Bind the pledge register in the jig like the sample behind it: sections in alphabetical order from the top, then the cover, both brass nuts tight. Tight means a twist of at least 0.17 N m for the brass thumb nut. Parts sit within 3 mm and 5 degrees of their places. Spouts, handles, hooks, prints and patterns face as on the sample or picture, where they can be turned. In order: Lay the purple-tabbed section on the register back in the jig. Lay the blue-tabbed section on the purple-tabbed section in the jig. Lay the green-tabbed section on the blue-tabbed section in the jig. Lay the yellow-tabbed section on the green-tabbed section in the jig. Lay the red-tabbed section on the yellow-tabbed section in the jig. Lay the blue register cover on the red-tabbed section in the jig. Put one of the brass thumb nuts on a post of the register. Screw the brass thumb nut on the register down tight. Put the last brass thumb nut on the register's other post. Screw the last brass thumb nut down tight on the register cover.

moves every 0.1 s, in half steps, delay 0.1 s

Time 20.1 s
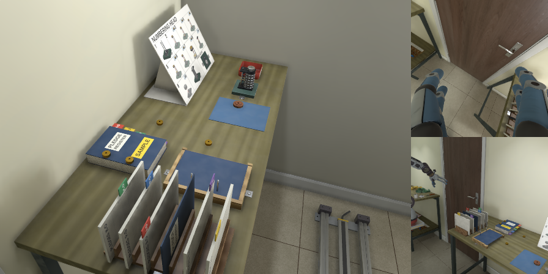C540 R475589251428569502476473593126t518426647i518574647m482574647r482426647e606515226

hold
B500498500
B500493500
B500485500
B500478500
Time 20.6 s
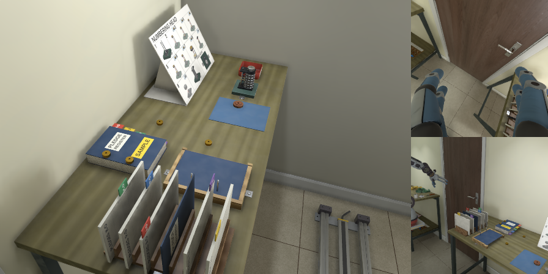C540 R476589254428569502476473593126t518426647i518574647m482574647r482426647e607515229

B500471500
B499464501
B499457501
B500452500
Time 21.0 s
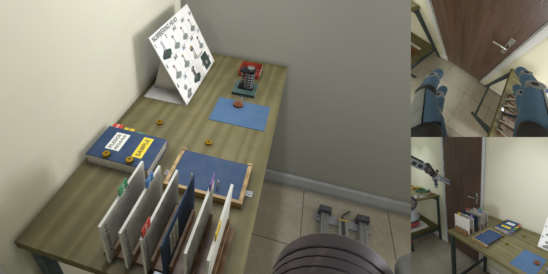C540 R481589268428569502476473593126t518426647i518574647m482574647r482426647e611515244

B500447500
B499442501
B499438501
B500435500
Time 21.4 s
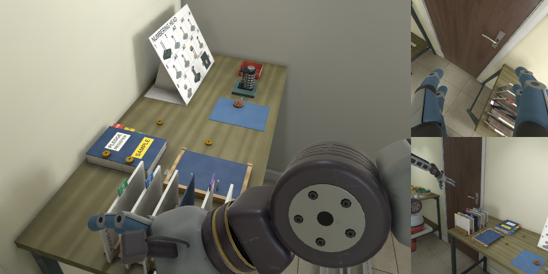C540 R488589292428569502476473593126t518426647i518574647m482574647r482426647e618515268

B499432500
B499430501
B499429501
B499429501
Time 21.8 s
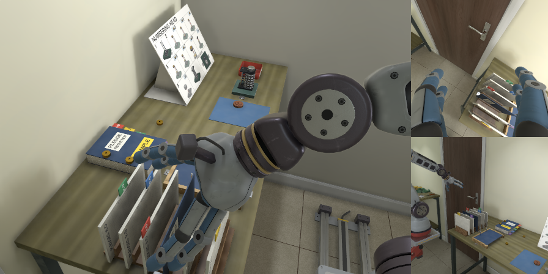C540 R496589321428569501476473593126t518426647i518574647m482574647r482426647e627515297

B499429501
B499430501
B499432500
B499435500
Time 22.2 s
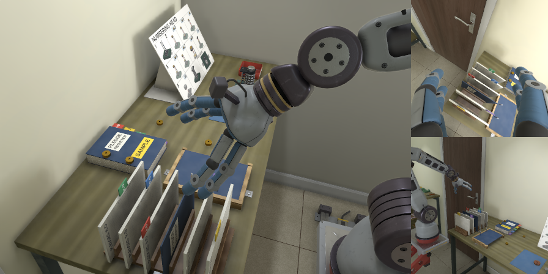C540 R505589350428569501476473593126t518426647i518574647m482574647r482426647e636515326

B499438501
B499442501
B499447500
B499452500
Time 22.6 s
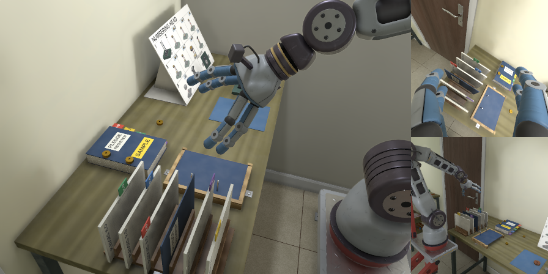C540 R512589375428569501476473593126t518426647i518574647m482574647r482426647e643515351

B499457501
B500464501
B500471500
B499478500
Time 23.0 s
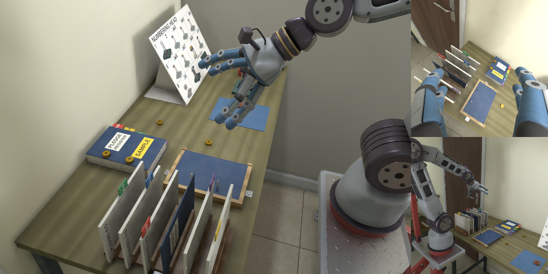C540 R517589390428569501475473593126t518426647i518574647m482574647r482426647e648515366

B499484500
B500492500
hold
hold
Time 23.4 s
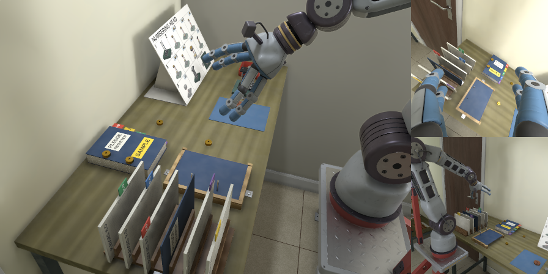C540 R518589394428569501475473593126t518426647i518574647m482574647r482426647e649515371

hold
hold
hold
R493518489501490492500t500503500i500497500m500497500r500503500
R487536478504480486500t500507500i500493500m500493500r500507500
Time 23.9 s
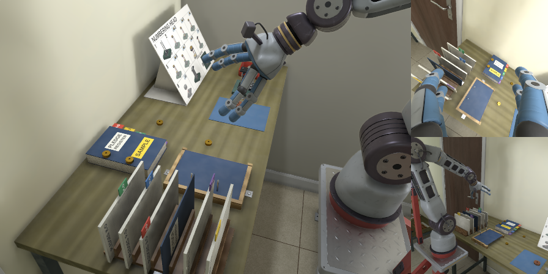C540 R518589394428569500474473593126t518426647i518574647m482574647r482426647e647514371

R483548474504474482500t500510500i500491500m500491500r500509500
R486552468502470480500t500510500i500490500m500490500r500510500
R483560460501464478500t500509500i500490500m500490500r500510500
R484566452501458478500t500506500i500490500m500490500r500510500
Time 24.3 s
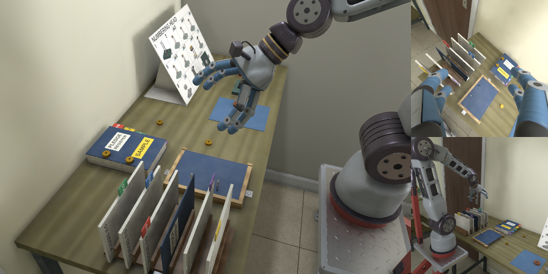C540 R515600387440579488452476584107t518439647i518562647m482562647r482438647e633510375

R486570448499454478500t500505500i500489500m500489500r500511500
R489570444495452479500t500505500i500489500m500489500r500511500
R493568445492452483500t500507500i500489500m500489500r500511500
R495564445490454487500t500507500i500489500m500489500r500511500
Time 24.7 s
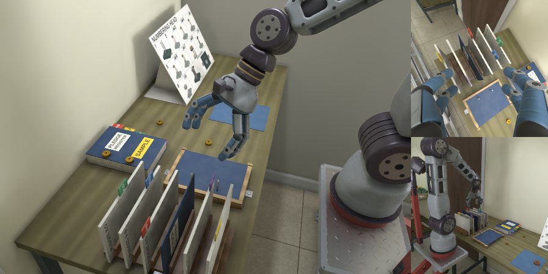C540 R513615375461586469423488563086t518446647i518549647m482549647r482451647e611509380

R496554449489458489500t500508500i500489500m500489500r500511500
R499546456489464491500t500508500i500489500m500489500r500511500
R501538462489470495500t500509500i500489500m500489500r500511500
R500534468490474497500t500508500i500489500m500489500r500511500
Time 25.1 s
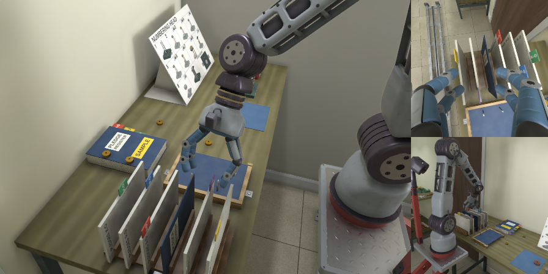C540 R512626364479586453407498538063t518456647i518535647m482535647r482465647e593511383

R500520480494484497500t500509500i500488500m500488500r500512500
R501506494t500510500i500488500m500488500r500512500
Rt500511500i500492500m500492500r500508500
Rt500511499i500494499m500494499r500506499
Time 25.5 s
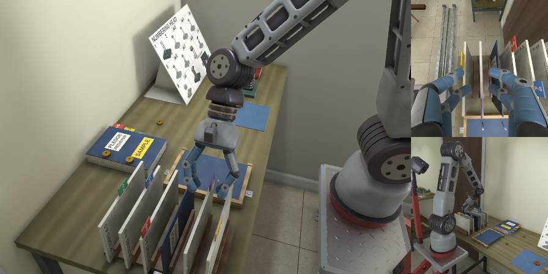C540 R513630360485584448404500528037t518468647i518522647m482522647r482478647e589512383

Rt500511499i500495499m500495499r500505499
R500500500t500506500
Rt500505500i500498500m500498500r500502500
Rt500504500
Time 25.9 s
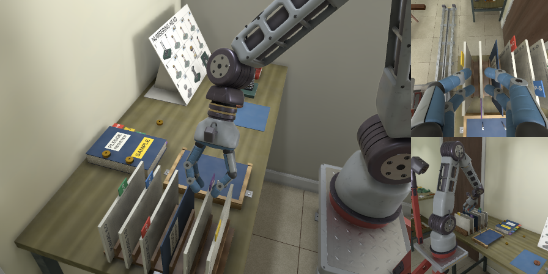C540 R513630360485584448404500529020t518480647i518516646m482516646r482484646e589512383

R498504500t500505498i500492497m500492497r500508497
R497520496t500501500i500500501m500500501r500500501
R495536491t500503499i500496499m500496499r500504499
R493546489t500499501i500504501m500504501r500496501
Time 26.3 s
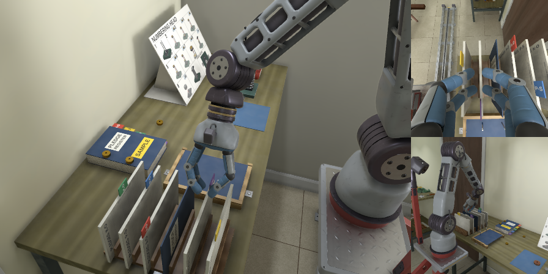C540 R512633359485584448404500529013t518484646i518513646m482513646r482487646e585513383

R493548489t500500501
R496548487i500503501m500503501
R498542486
R497536490
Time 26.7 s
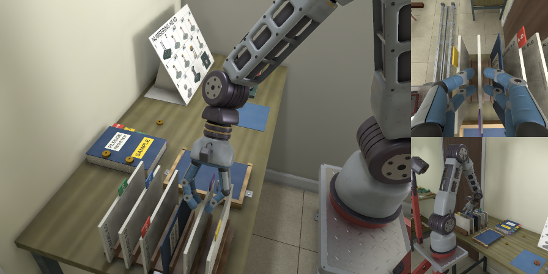C540 R511643357485584448404500529016t518484647i518516646m482516646r482484646e576516383

R499526492
R499514496
hold
hold
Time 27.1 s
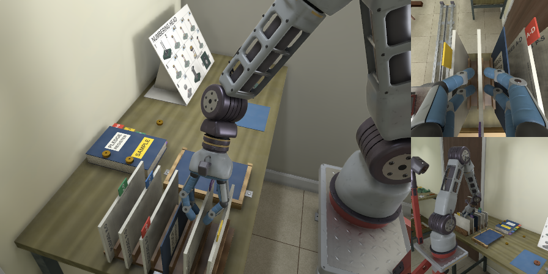C540 R510648355485584448404500529016t518484647i518516647m482516647r482484646e573518383

Rt500501500i500499500m500499500
R500502500t500505500i500496500m500496500r500503500
Rt500505500i500495500m500495500r500504500
Rt500505500i500495500m500495500r500504500
Rt500505500i500495500m500495500r500504500
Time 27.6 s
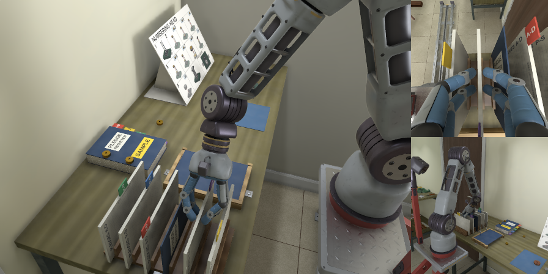C540 R510648355485584448404500529007t518489647i518512647m482512647r482487646e572518383

R502496500t500505500i500495500m500495500r500504500
R503480506t500500499i500499500m500494500r500504501
R504462517t500503499i500497499m500497499r500501500
R506450531t500515493i500479490m500480490r500518491
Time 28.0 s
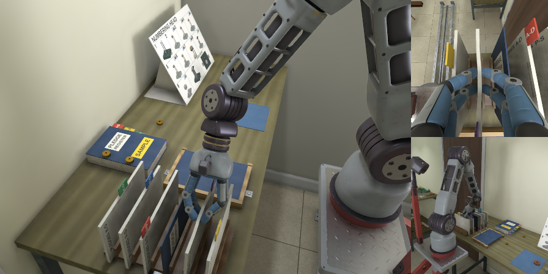C540 R511645356485584448404500529005t518490647i518511648m482509648r482489648e576516383

R510448546t500527485i500464477m500465476r500535477
R518450565t500534477i500455464m500456464r500543466
R522458581m500457465r500542467
R526468596t500532478i500456465m500458466r500541468
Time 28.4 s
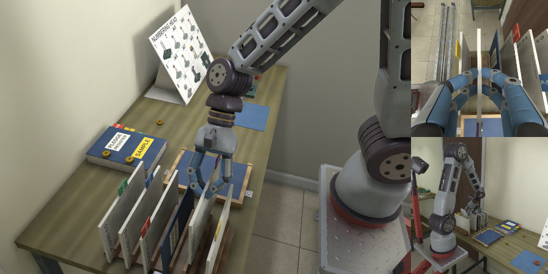C540 R514634368484584448404500529000t518493646i518509647m482507646r482491645e587513387

R529474604
R531476611
R531478611
R529478604498502498500
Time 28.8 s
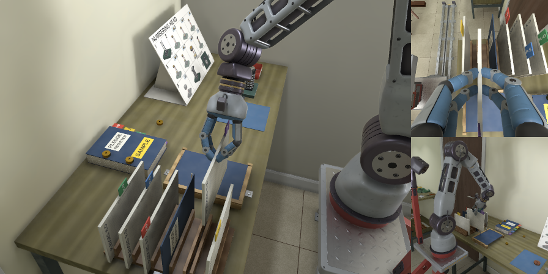C540 R520628391484584448404500529000t519493646i518509647m482507646r482491645e592512392

R526482596499506494500
R519490577497514490500
R509496556494522485500
R500502534492532481500
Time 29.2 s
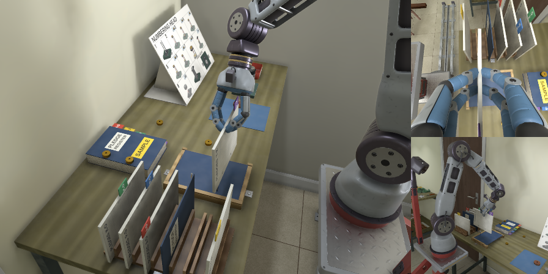C540 R526625409484583447407506536000t519493646i518509647m482507646r482491645e592513398

R496506518489540478500
R493510507487542478500
R493512507485542478500
R493512505482544480500
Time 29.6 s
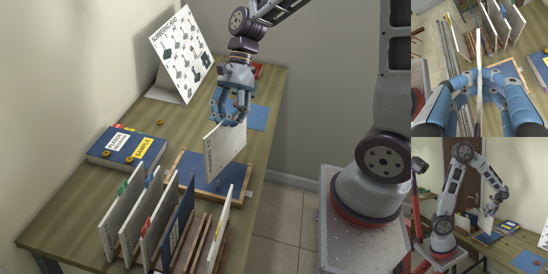C540 R525626413482581444423524560000t519493646i518509647m482507646r482491645e589515402

R493514505480544481500
R493514505480544483500
R493514507478544483500
R495514505476544485500
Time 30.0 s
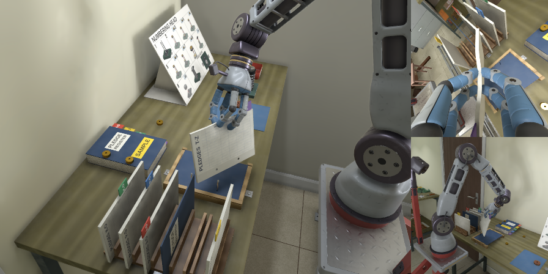C540 R523629414473575439451544575000t519493646i518509647m482507646r482491645e587516407

R495516505475544489500
R496516503475544491500
R495516505475544493500
R496516503474544495500
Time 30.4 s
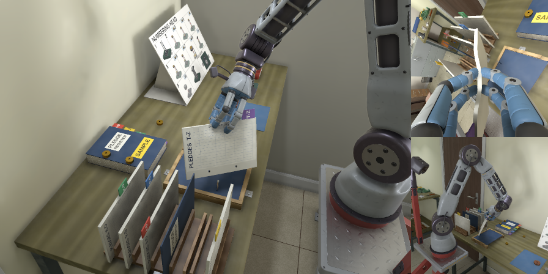C540 R521632415458565437482562576000t519493646i518509647m482507646r482491645e586518412

R496518503472544497500
R496520503472542501500
R498522504475540503500
R497528506480534502500
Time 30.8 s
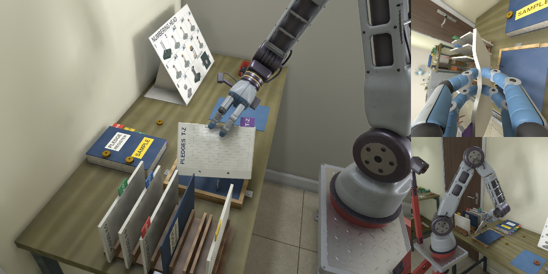C540 R519636416439553441505577564000t519493646i518509647m482507646r482491645e585521418

R499534508484526502500
R502544512488518501500
R506548517494510501500
R507552523
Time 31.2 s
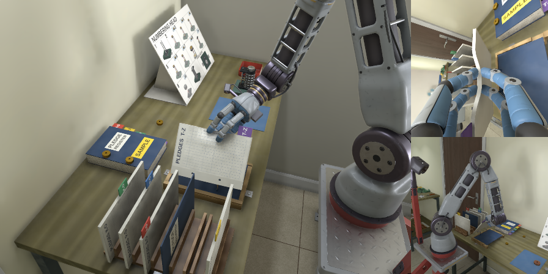C540 R519644419428546448515584553000t519493646i518509647m482507646r482491645e581527429

R509552527
R507548527
R507544525
R506538519
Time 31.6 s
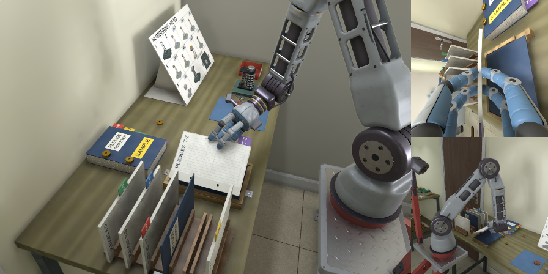C540 R521655425428546448515584553000t519493646i518509647m482507646r482491645e577536440

R504530515
R503516508
hold
hold
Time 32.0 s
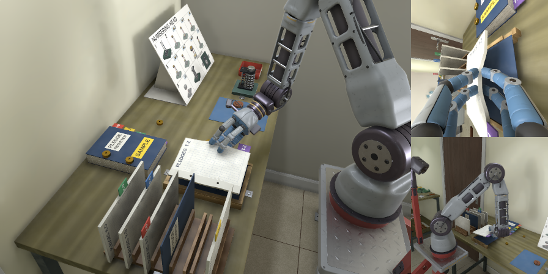C540 R522660427428546448515584553000t519493646i518509647m482507646r482491645e576540444

hold
hold
R499502508t500531479i500455464r500541469
R498502514498498500500
R500502514
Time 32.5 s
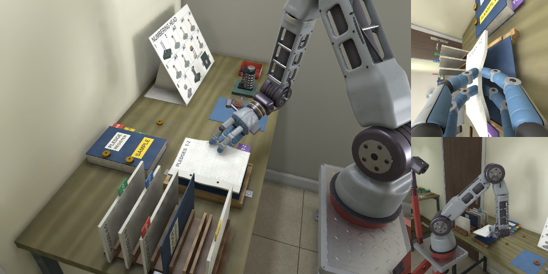C540 R521660429428545447515584552000t519493646i518509647m482507646r482491645e577540444

R501502510
R501502506
R501502504
R502506502
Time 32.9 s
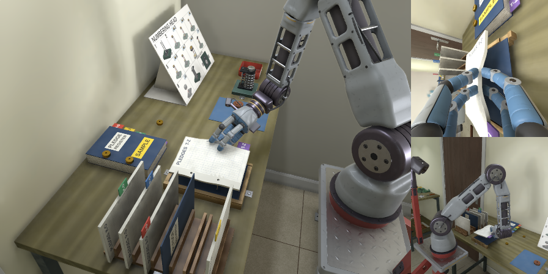C540 R522661430428545447515584552000t519493646i518509647m482507646r482491645e577541445

R500510502
R500514502
R500518500
R500522498
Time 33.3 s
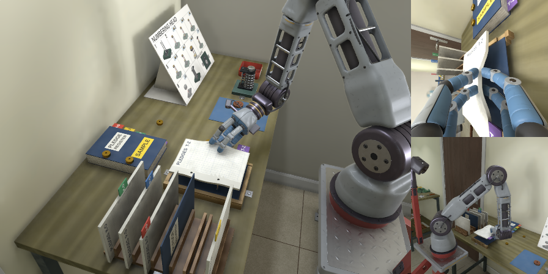C540 R522664431428545447515584552000t519493646i518509647m482507646r482491645e576543447

R500524498
R500524498
R500524498
R500522498
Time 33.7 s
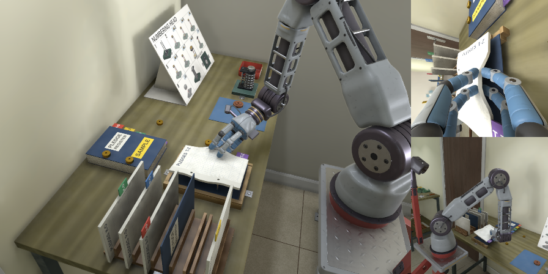C540 R522669430428545447515584552000t519493646i518509647m482507646r482491645e574548451

R500518500
R500510500
hold
R500500500
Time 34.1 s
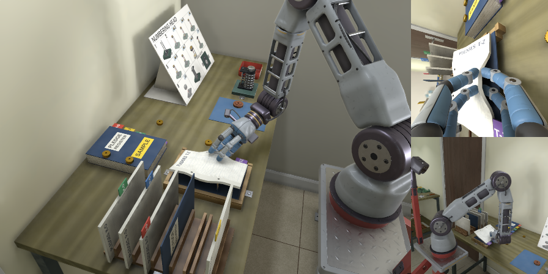C540 R522671430428545447515584552000t519493646i518509647m482507646r482491645e573550452

hold
R500498500
R500490500
R500480500
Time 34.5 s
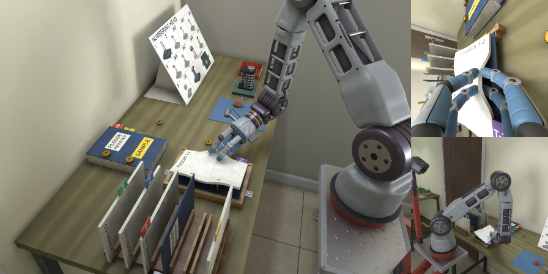C540 R522671431428545447515584552000t519493646i518509647m482507646r482491645e573549452

R500472502
R502470502
R502472502
R500476502
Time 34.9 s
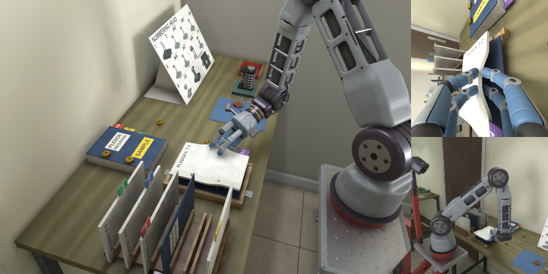C540 R522665431428545447515584552000t519493646i518509647m482507646r482491645e576544448

R500486502
hold
hold
R500508500
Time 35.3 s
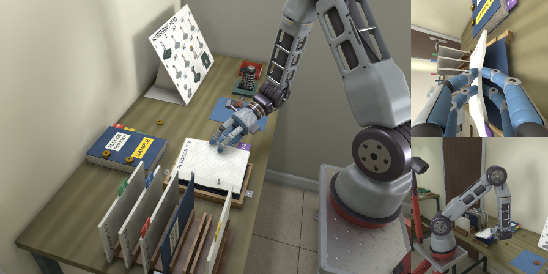C540 R522663431428545447515584552000t519493646i518509647m482507646r482491645e576543447

R500520500
R500528500
R500530500
R500528498
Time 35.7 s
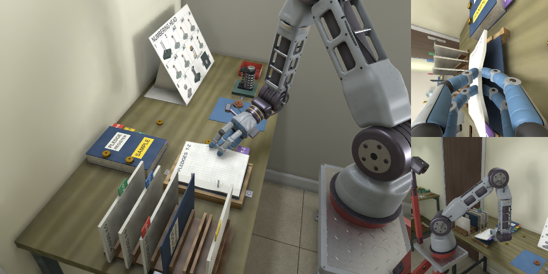C540 R522668431428545447515584552000t519493646i518509647m482507646r482491645e574547450

R500524498
R500514498
hold
hold
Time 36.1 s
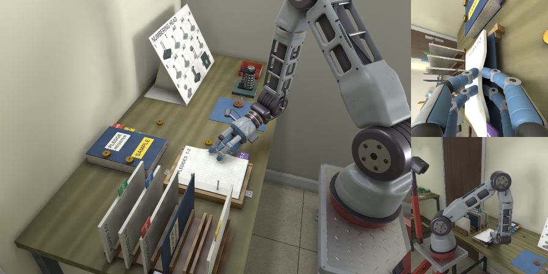C540 R522671431428545447515584552000t519493646i518509647m482507646r482491645e573550452

Rt500524486i500463475m500466477r500533479
R500498498t500509496i500486494m500487494r500512495
R500496500t500499500i500500501m500499500r500500501
R500496502i500501500m500500499r500499500
R501498508t500500499m500500499
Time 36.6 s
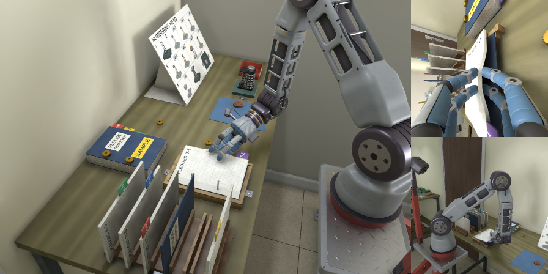C540 R522671431428545447515584552004t519491647i518511648m482510647r482489647e573550452

R506500517t500500499i500500499r500500499
R509496527t500498499i500502499m500501499r500498499
R508488533t500494500i500505499m500506500r500494500
R506474531502498500500m500507500r500493500
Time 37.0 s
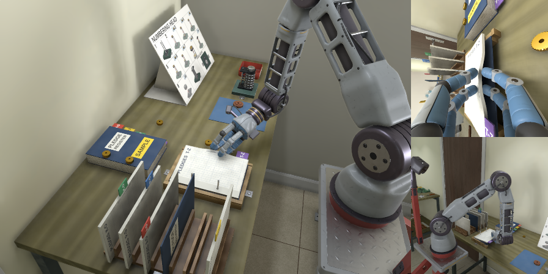C540 R523670436428545447515584552009t519488646i518513647m482512646r482487646e576549453

R503462525504494500500i500503500m500507500r500496501
R491448505509488505500m500502500r500500501
R480438483515480508500
R467436460521470511500m500498500
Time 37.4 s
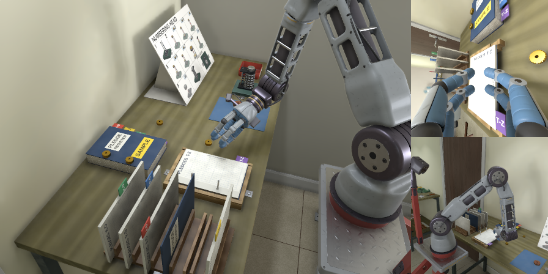C540 R522659437432547444507580559015t519485646i518516647m482517646r482483647e579541446

R457438442524462515500
R450440431526460515500
R448440429526458515500
R449440427526458517500
